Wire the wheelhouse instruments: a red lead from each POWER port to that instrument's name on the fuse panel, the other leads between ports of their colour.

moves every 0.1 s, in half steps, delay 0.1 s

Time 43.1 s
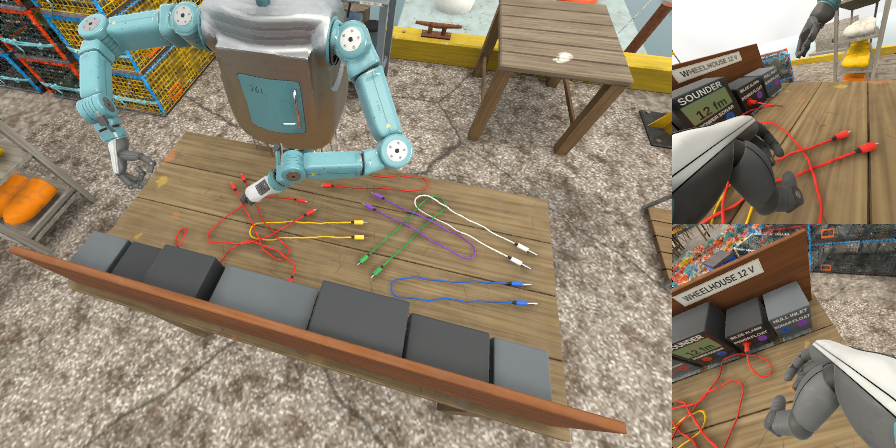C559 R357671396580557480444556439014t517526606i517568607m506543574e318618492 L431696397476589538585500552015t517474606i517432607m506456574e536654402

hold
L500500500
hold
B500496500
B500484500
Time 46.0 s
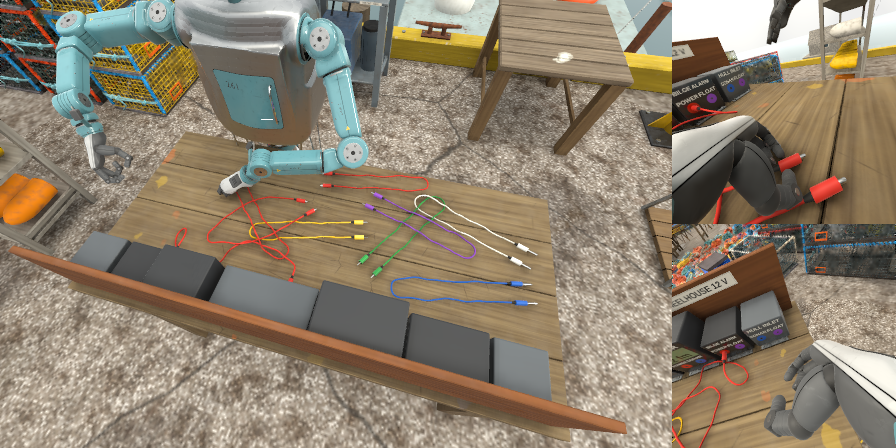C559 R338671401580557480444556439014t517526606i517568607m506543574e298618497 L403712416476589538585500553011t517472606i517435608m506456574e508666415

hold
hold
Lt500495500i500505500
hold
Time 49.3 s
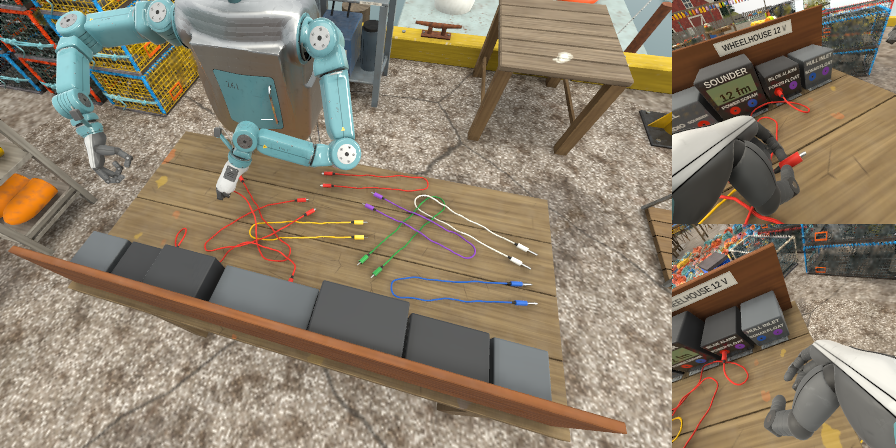C559 R338671401580557480444556439014t517526606i517568607m506543574e298618497 L408690394464590526513478597001t518465606i519444609m507455563e498666412

L512500450516438493500t503476484i505523482
L512500450516438495500t503478486i505521484
L510500452516438499500t503476484i506523482
L510500452516438501500e464498499
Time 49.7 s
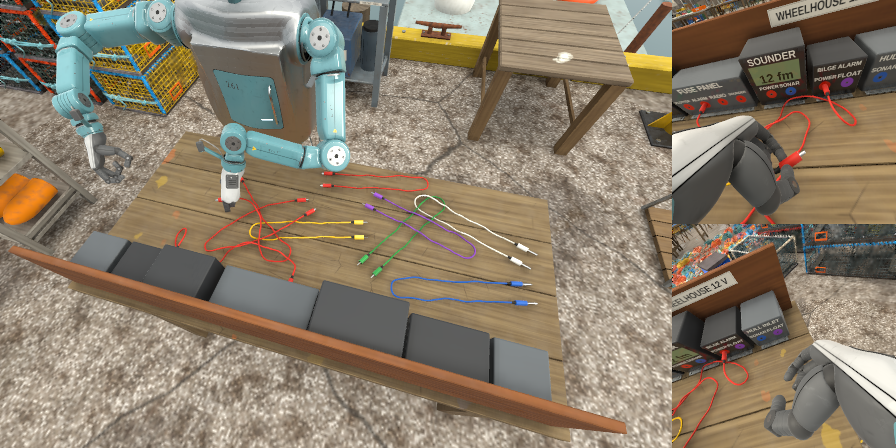C559 R338671401580557480444556439014t517526606i517568607m506543574e298618497 L410690385458589520474468591001t518465606i518444608m507455563e489666412

L510504450516440503500e475482483
L510508450516440503500e487470470
L510514450514440504500e493470470
L510518450514438508500e493474476
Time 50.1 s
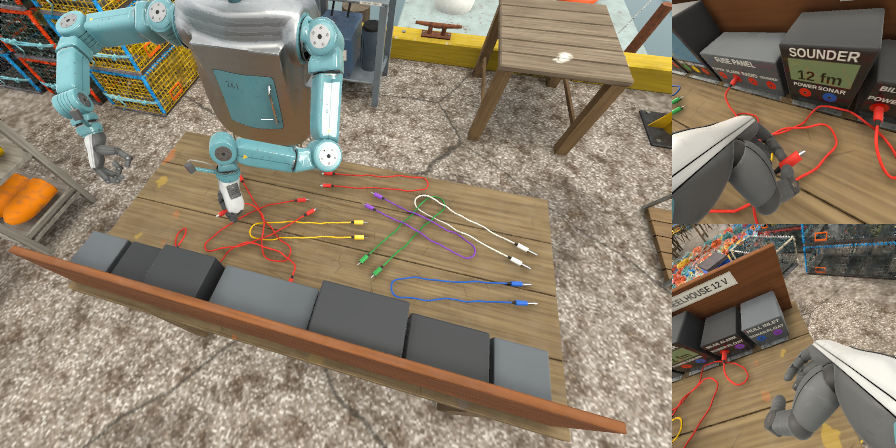C559 R338671401580557480444556439014t517526606i517568607m506543574e298618497 L412691373449585508435456562001t518465606i518444608m507455563e486662407

L510520450512438510500e493480484
L510522450512442510500e492480486
L506528448508450510500e488486490
L500536444506462508500
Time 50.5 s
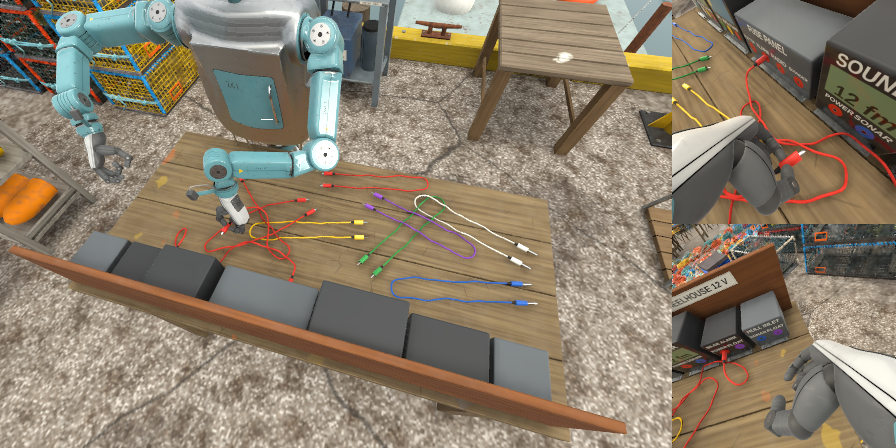C559 R338671401580557480444556439014t517526606i517568607m506543574e298618497 L413696361442581491420446527001t518465606i518444608m507455563e484658404

L494536440502478506500
L490532442500492502500
L490520454
L491508468
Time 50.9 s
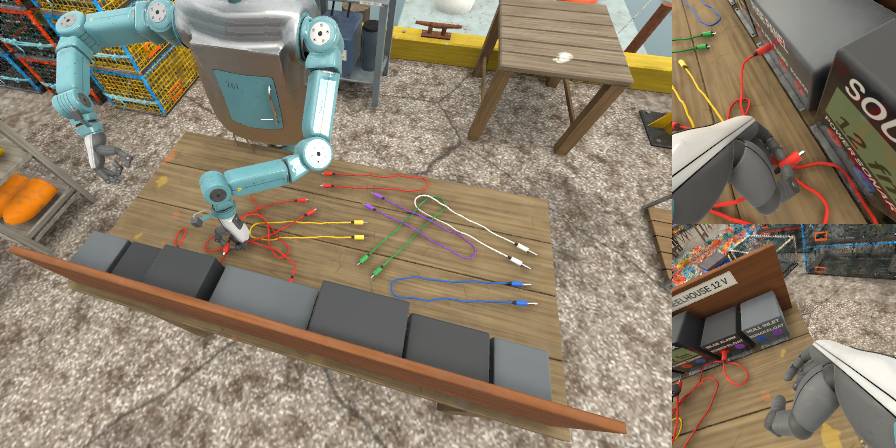C559 R338671401580557480444556439014t517526606i517568607m506543574e298618497 L412703350442580487419444518001t518465606i518444608m507455563e477655403

L497502484
L500500494t502479486i505520485
Lt502483490i504517489m500499498
Lt501487493i503514492
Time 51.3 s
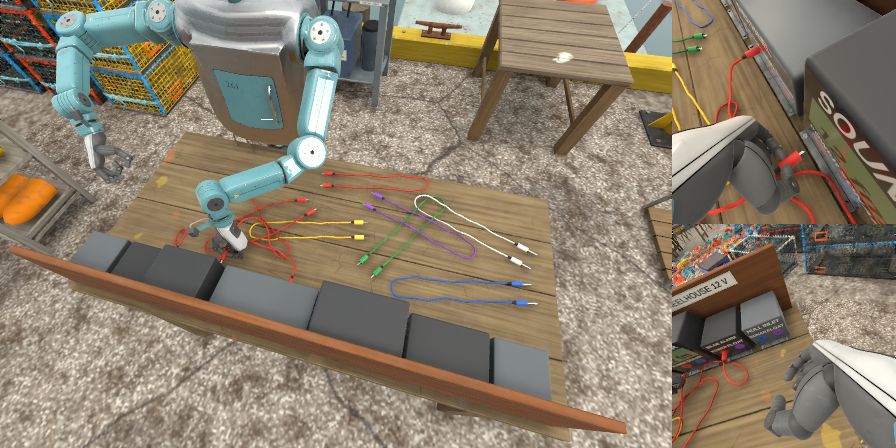C559 R338671401580557480444556439014t517526606i517568607m506543574e298618497 L411703347442580487419444518001t518465606i518444609m507455562e476654402

Lt501489494i503512493
L500500500m500500501
hold
hold
L498500496500502500500
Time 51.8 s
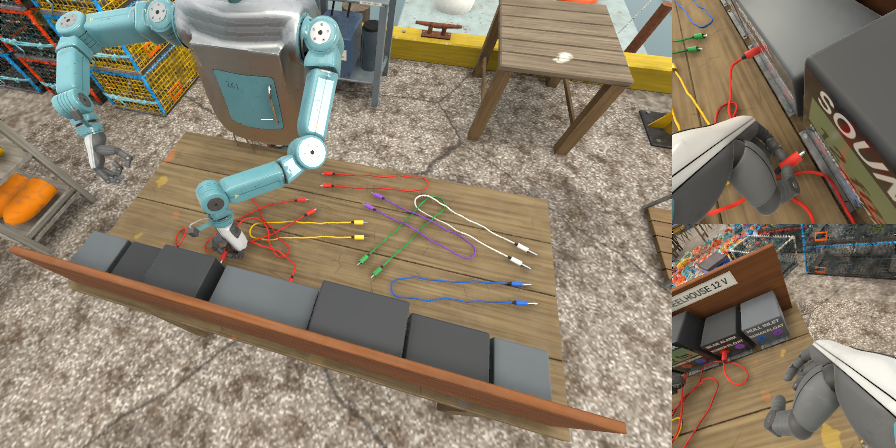C559 R338671401580557480444556439014t517526606i517568607m506543574e298618497 L411703347442580487419444518002t518466607i518444609m507454562e476654402

L494500492500504500500
L492498488500506500500
L492498486500506500500
L494500486
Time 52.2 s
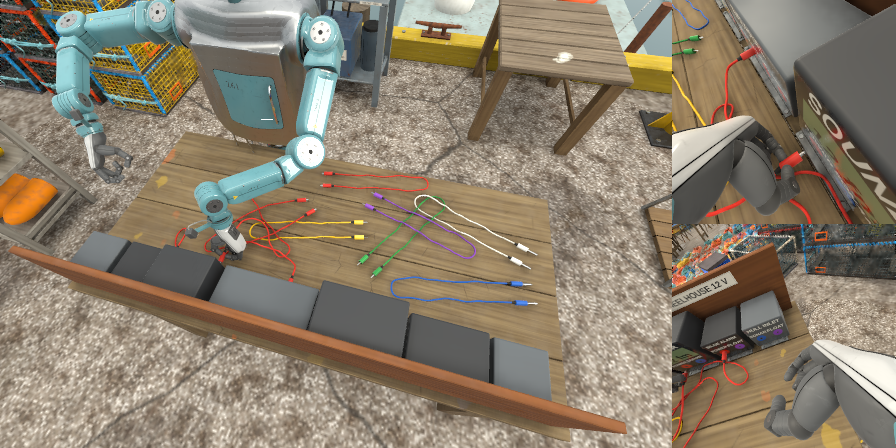C559 R338671401580557480444556439014t517526606i517568607m506543574e298618497 L410703345441580489420444521002t518466607i518444609m507454562e474652402

L496500490
hold
hold
hold
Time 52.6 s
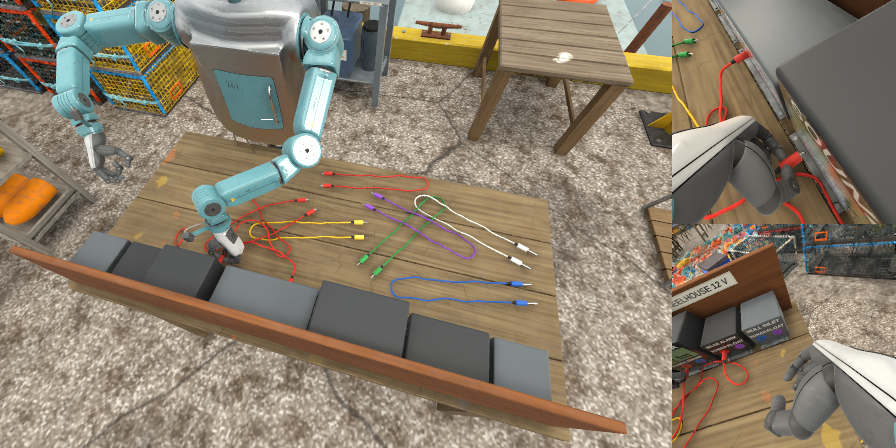C559 R338671401580557480444556439014t517526606i517568607m506543574e298618497 L409703344441580489420444522002t518466607i518444609m507454562e472651401

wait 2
L502500498
L502500494
L500498490
L498498488
L496498488
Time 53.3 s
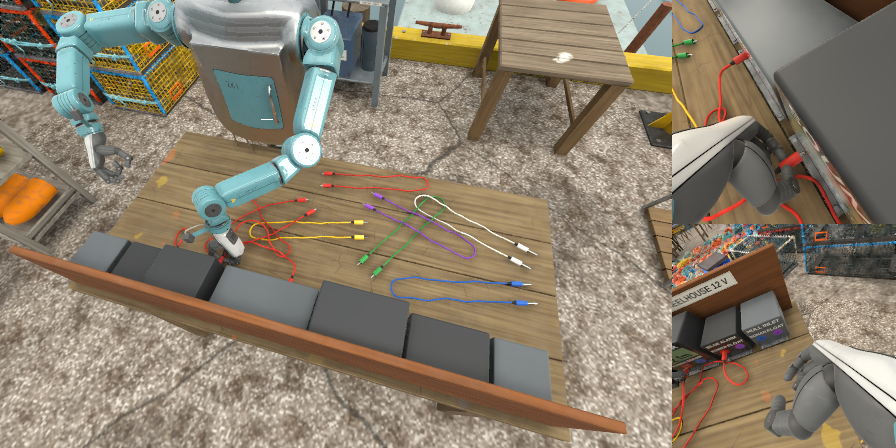C559 R338671401580557480444556439014t517526606i517568607m506543574e298618497 L409703342441580489420444522002t518466607i518444609m507454562e472650401

L498500490
Lt501486492i503515491
Lt502483490i504517488
Lt502481489i504519487
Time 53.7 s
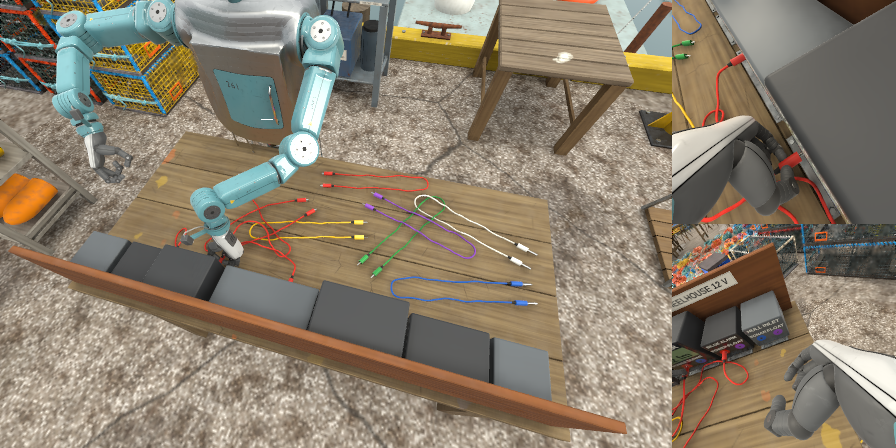C559 R338671401580557480444556439014t517526606i517568607m506543574e298618497 L409703341441580489420444522002t517466606i518444609m507454562e471650401

Lt503479487i505521485
Lt503477485i505522483
L498498494t504476484i506523482
L498498490498500502500
L496498486494498502500
